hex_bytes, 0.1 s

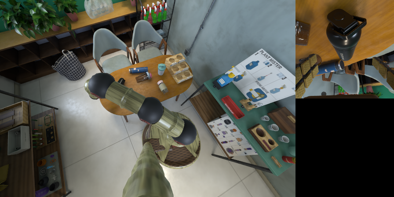R -345 916 484, 23 74 64, -94 0 34, 123. Camera 1057, 1 93 36, 100 -1 0

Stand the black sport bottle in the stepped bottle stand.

8158018127FC81280110C
